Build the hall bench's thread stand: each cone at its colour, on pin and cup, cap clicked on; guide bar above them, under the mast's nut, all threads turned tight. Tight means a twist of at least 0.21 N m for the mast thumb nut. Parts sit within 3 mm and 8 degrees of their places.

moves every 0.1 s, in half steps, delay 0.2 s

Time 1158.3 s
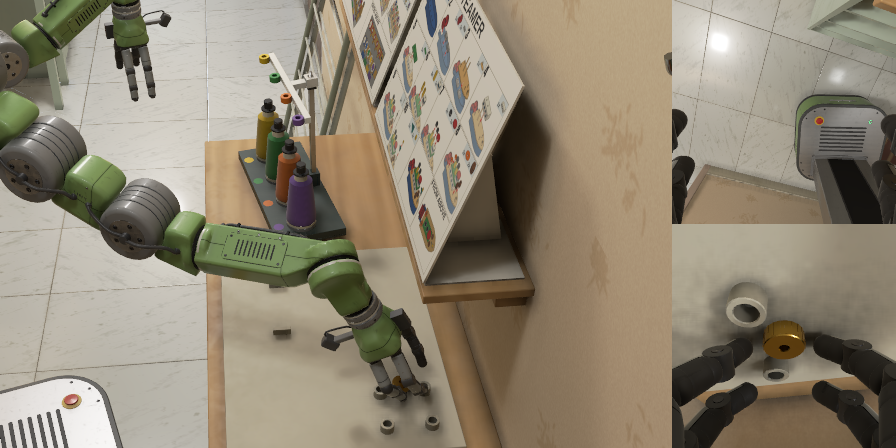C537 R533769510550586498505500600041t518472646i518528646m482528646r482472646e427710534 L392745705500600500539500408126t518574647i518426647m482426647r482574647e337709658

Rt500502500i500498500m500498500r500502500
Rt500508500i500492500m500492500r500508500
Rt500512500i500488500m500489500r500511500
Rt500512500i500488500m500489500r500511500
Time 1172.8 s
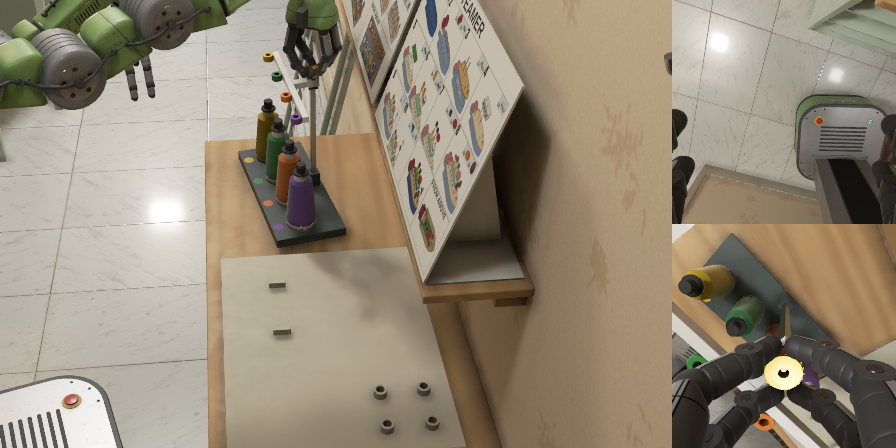C537 R490705646499600500581501442001t519492647i518508646m482509647r482492646e428658602 L392745706500600500539500408126t518574647i518426647m482426647r482574647e337710658

R496498496500526500500t499494500i500506501m500505500r500494501
Rt500492500i500508501m500507500r500492501
R495500497500500500500t500493499i500507500r500492500
Rm500504500r500493500
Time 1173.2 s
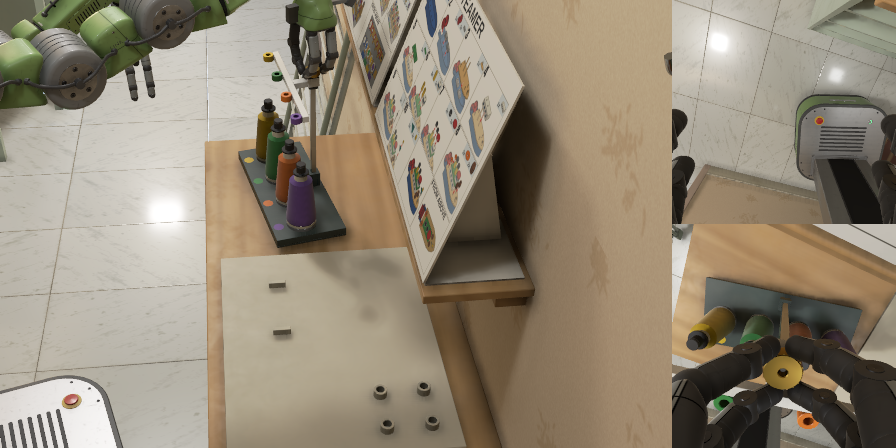C537 R490705646500600500552500414008t518488647i518511647m482512647r482489646e428658602 L392745706500600500539500408126t518574647i518426647m482426647r482574647e337710658

Rr500496500
Rr500499500
R497498496500492500500t500501500r500501500
R497498496500456500500
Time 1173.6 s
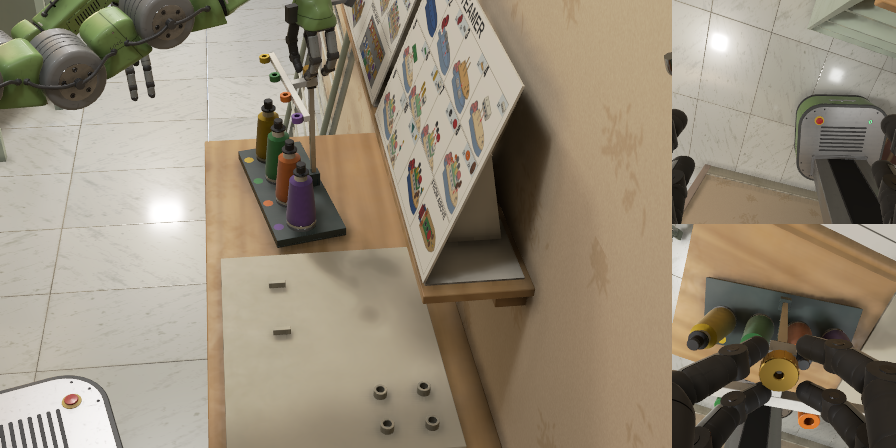C537 R490705646499600500552500414018t519482646i518517647m482517647r482482646e428658602 L392745706500600500539500408126t518574647i518426647m482426647r482574647e337710658

R496498496501416498500
R496500496501392498500e505528503
R496500496500388500500
R497498496500388500500
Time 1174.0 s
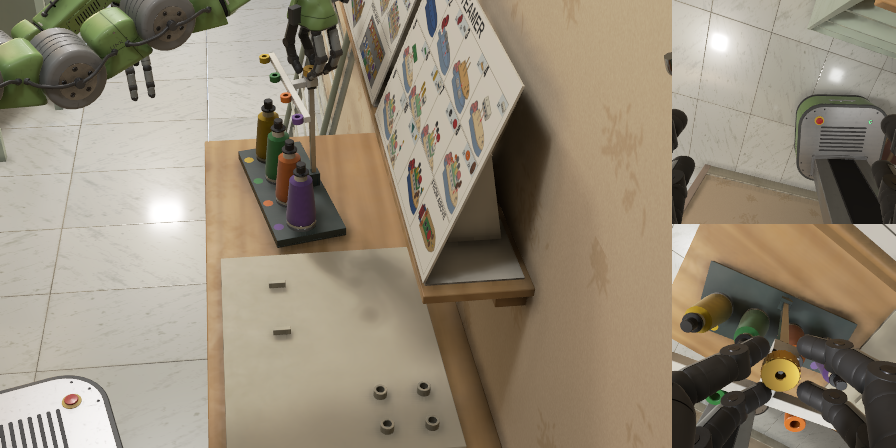C537 R490705646500600500581500441018t519483646i518517647m482517647r482483646e429661602 L392745706500600500539500408126t518574647i518426647m482426647r482574647e337710658

R497498496500388500500
R497498496500386500500
R496498496500388500500
R496500496502390501500e503502499
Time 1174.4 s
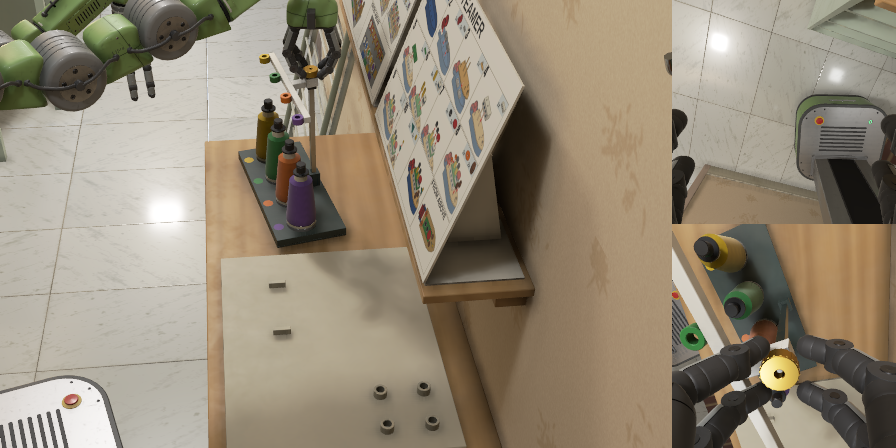C537 R490705646500600500598500518018t519483646i518517647m482517647r482483646e429664603 L392745706500600500539500408126t518574647i518426647m482426647r482574647e337710658

R496500496500388500500
R496498496500388500500e502498501
R496498496500388500500e502498501
R496498496500388500500
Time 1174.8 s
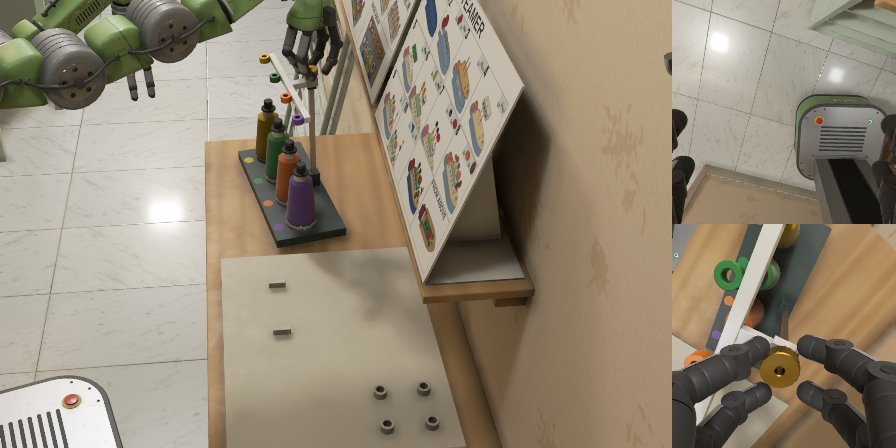C537 R490705646500600500555500583018t519483646i518517647m482517647r482483646e430665603 L392745706500600500539500408126t518574647i518426647m482426647r482574647e337710658

R497498496500388500500e503500499
R497500496500388500500
R496498496502388501500e503498499
R496498496502386501500
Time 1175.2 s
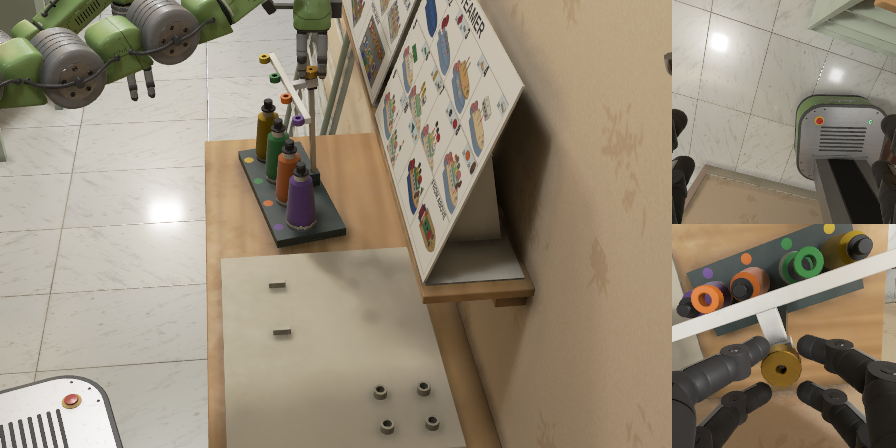C537 R490705646500600500479500598018t519483646i518517647m482517647r482483646e430665603 L392745706500600500539500408126t518574647i518426647m482426647r482574647e337709658

R496498496501386498500e500498500 Le504502502
R496500496501388498500
R496498496500388500500
R497498496500388500500
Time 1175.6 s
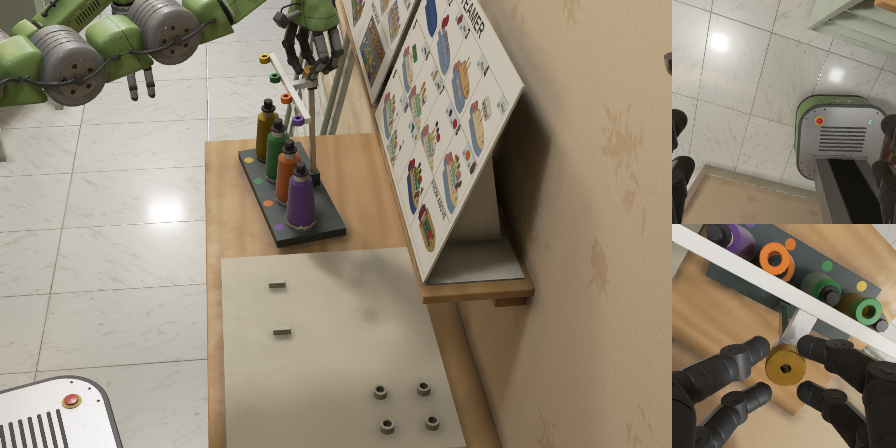C537 R490705646500600500414500552018t519483646i518517647m482517647r482483646e430666603 L392745706500600500539500408126t518574647i518426647m482426647r482574647e337710658

R496498498500388500500
R496498496501388498500
R496498496501388498500
R496498496500388500500
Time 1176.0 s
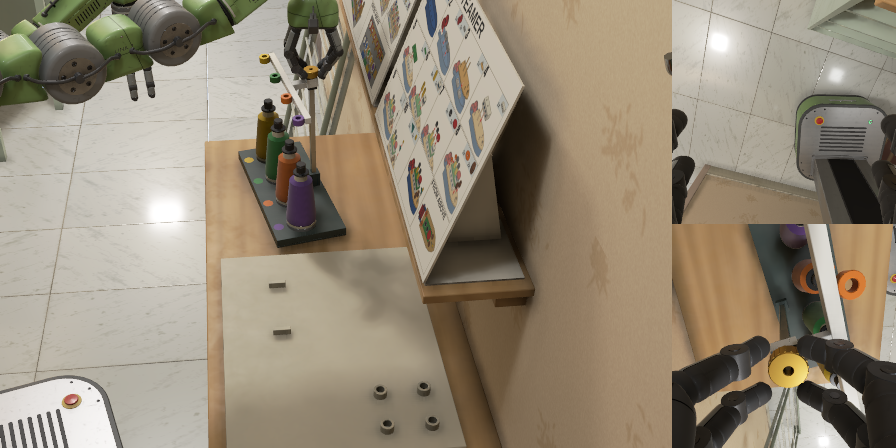C537 R490705646499600500403499474018t519483646i518517647m482517647r482483646e430667603 L392745706500600500539500408126t518574647i518426647m482426647r482574647e337710658

R496498496500396500500
R496498496502432501500
hold
R496498496500496500500
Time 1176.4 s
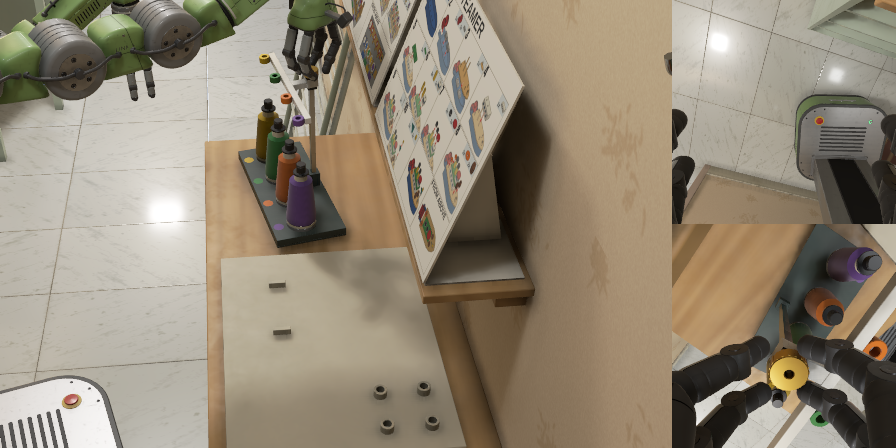C537 R490705646500600500447500415018t519483646i518517647m482517647r482483646e431668604 L392745706500600500539500408126t518574647i518426647m482426647r482574647e337710658

hold
hold
R492500494501500498500
R490500493t500502500i500497500m500497500r500502500
Rt500504500i500495500m500495500r500504500
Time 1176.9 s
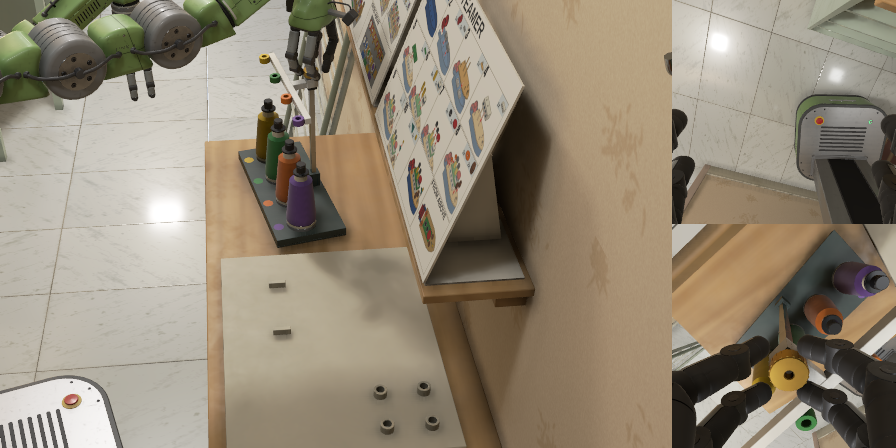C537 R490705646500600500452500412018t519483646i518517647m482517647r482483646e430668604 L392745706500600500539500408126t518574647i518426647m482426647r482574647e337710658

Ri500495500m500495500r500504500
Rt500504500i500495500m500495500r500504500
Rt500504500r500504500
Rt500503499i500494498m500494498r500505498
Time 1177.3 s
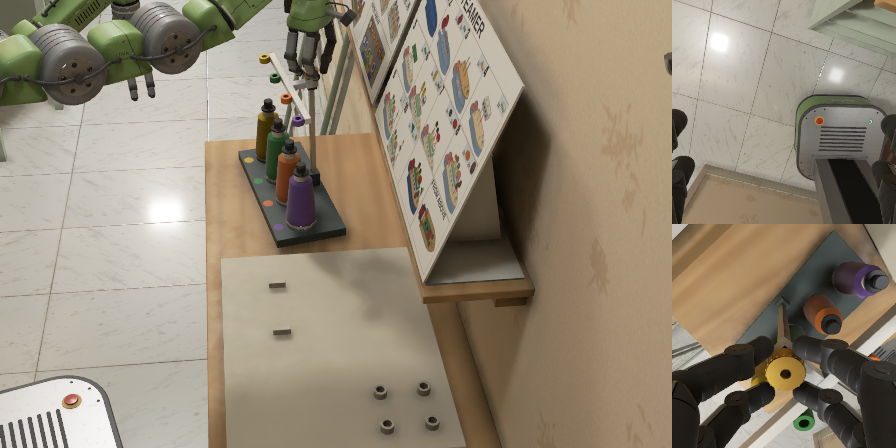C537 R490705645500600500452500412010t519487646i518513647m482512647r482486646e430670603 L392745706500600500539500408126t518574647i518426647m482426647r482574647e337710658

Rt500511495i500483492m500483492r500516493
Rt500516492i500474486m500474486r500525487
R496498496501508498500i500478488
R496496496501546498500t499511495i500483491m500484491r500517491
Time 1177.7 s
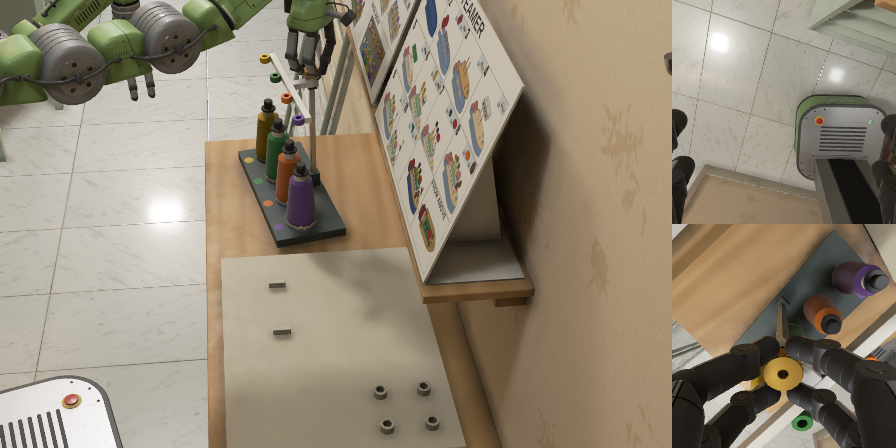C537 R490706645500600500452500412000t519493645i518505645m482505644r482493644e430670603 L392745706500600500539500408126t518574647i518426647m482426647r482574647e337710658

R494496495500586500500t499508497i500488494m500489495r500514494
R494496495500608500500t499506498i500491496m500492497r500510496
R496496496500612500500t499504498i500494497m500496498r500507497
R496498496502612501500t499502499i500497498m500499499r500504498
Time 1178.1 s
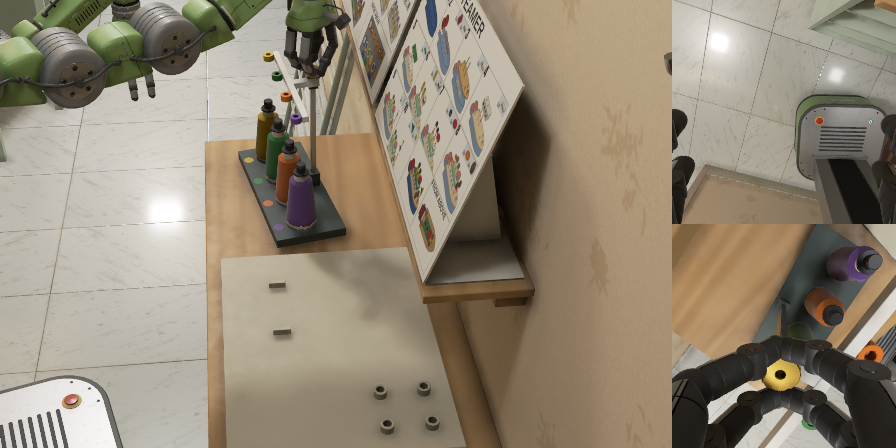C537 R490706645501600500421500439000t519495644i518503644m482501643r482495644e430669603 L392745706500600500539500408126t518574647i518426647m482426647r482574647e337710658

R496498496502612501500t499500500i500499499m500501500r500502499
R496498496500612500500t499499500i500501500m500501500r500501500
R496498496500612500500t499499501i500501501m500502501r500499501
R496498496500612500500t499499501i500502501m500502501
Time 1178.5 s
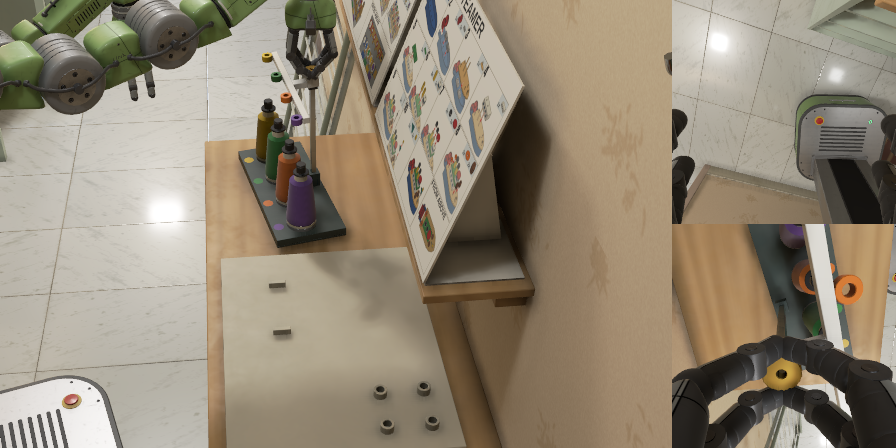C537 R490705645500600500401500514000t519495645i518504644m482503644r482495644e429665602 L392745706500600500539500408126t518574647i518426647m482426647r482574647e337710658

R496498496500612500500t499499501m500503502r500498501
R497498496500612500500
R497498496502612501500t499499500i500502500m500503501e501490498
R497498496502610501500r500497501e503504499
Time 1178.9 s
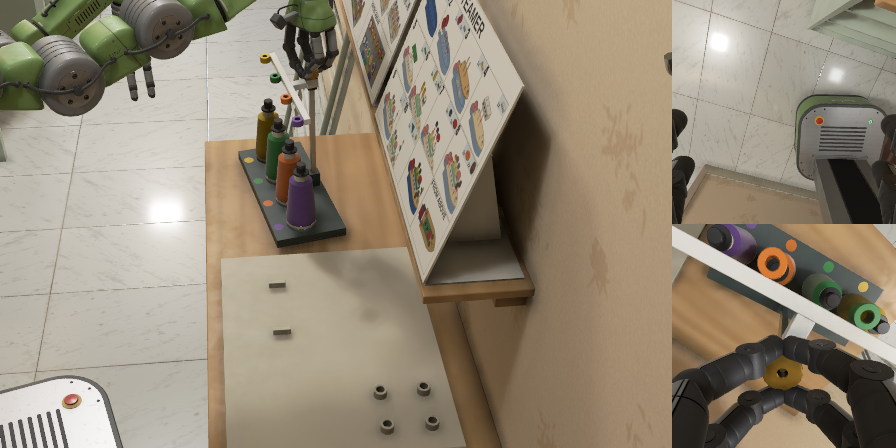C537 R490705645501600500442501582000t519493646i518506646m482505645r482495645e427660602 L392745706500600500539500408126t518574647i518426647m482426647r482574647e337710658

R497498496500612500500m500503501e502506501
R496498498500612500500t500499500e500500500
R495498497501614498500e500500500
R495498497503612499500i500501501e501500498
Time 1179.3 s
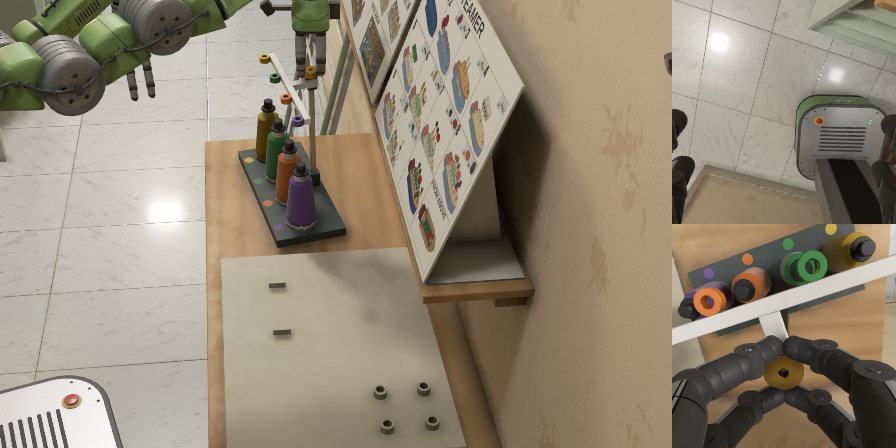C537 R490705645500600500518500598000t519492646i518507645m482506645r482494645e428660602 L392745706500600500539500408126t518574647i518426647m482426647r482574647e337710658

R496498496502612501500e503500499
R498500495502612501500e504500500
R497500496500614500500r500499500e502498501
R497500496500614500500e502500501
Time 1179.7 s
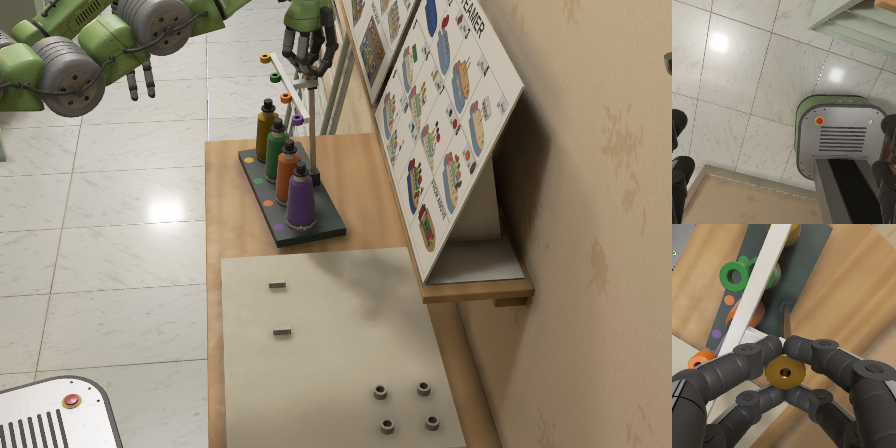C537 R490705645501600500583499555000t519492646i518508646m482507646r482493645e427660601 L392745706500600500539500408126t518574647i518426647m482426647r482574647e337710658

R497498496500612500500e502502501
R497498496502612501500t500501500i500497499m500497499r500501500e503502499
R497500496502612501500t500502500m500496499r500502500e500500500
R497500496500612500500t500499501i500503501m500501501r500498501e500502500
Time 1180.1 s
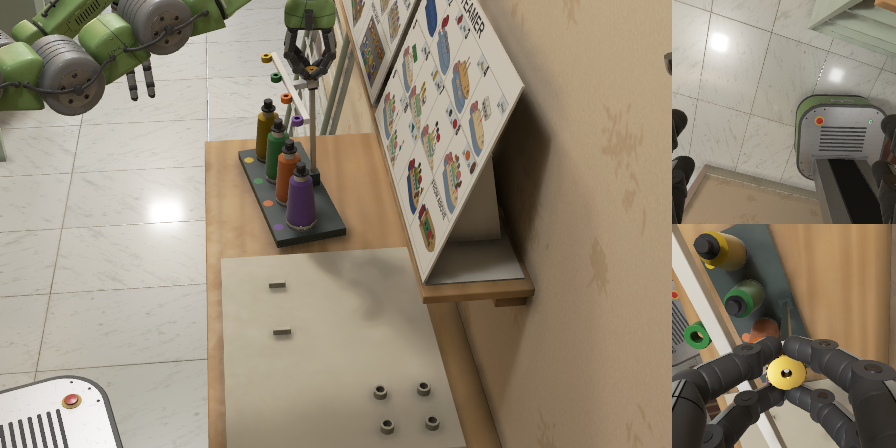C537 R490705645501600500598499478000t519492646i518507646m482508646r482492646e428660602 L392745706500600500539500408126t518574647i518426647m482426647r482574647e337710658

R496498496500604500500t500496501i500507501m500505501r500495501
R495498497501568498500t500491501i500513501m500511501r500489501
R497500496501528498500t500492500i500514501m500511500
R497500496i500513501m500509500r500495500
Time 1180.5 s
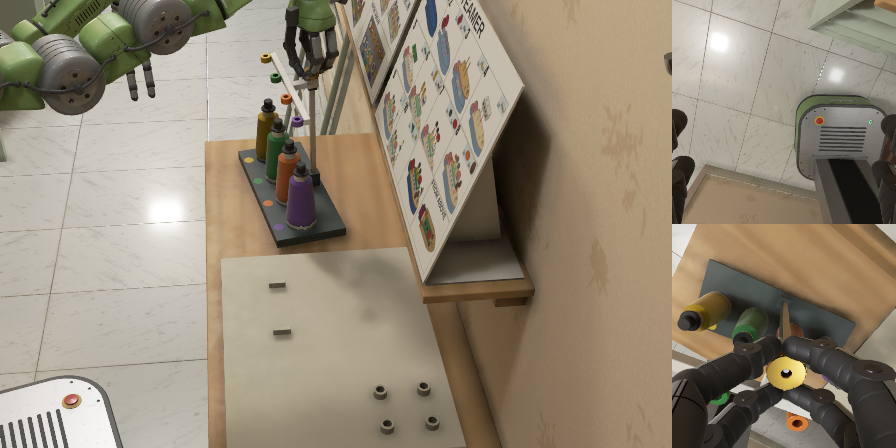C537 R490705645500600500556500417004t519489647i518509646m482511647r482489647e427659601 L392745706500600500539500408126t518574647i518426647m482426647r482574647e337710658

Ri500506500
Ri500499500m500499500r500501500
R497498496500492500500i500496500m500497500
R496498498500454500500i500496500
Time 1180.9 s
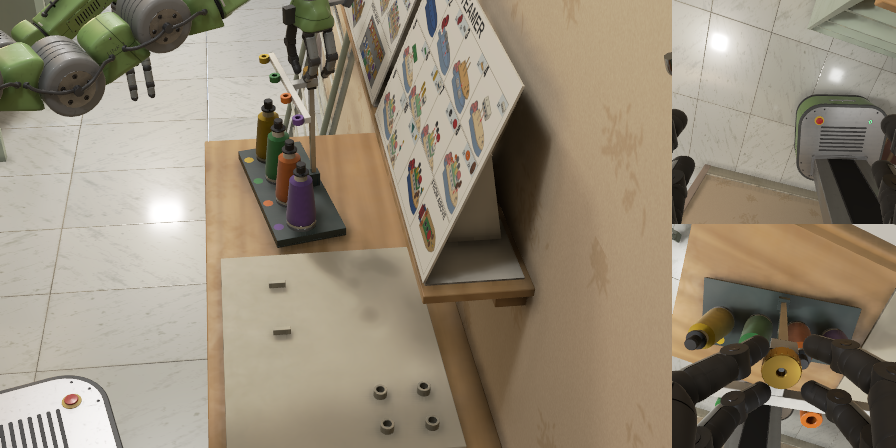C537 R490705645501600500551500414023t519483647i518522647m482521647r482482647e427659601 L392745706500600500539500408126t518574647i518426647m482426647r482574647e337710658

R496498498500414500500m500498500e507520504
R497500496500394500500
R497500496500390500500
R497498496500388500500
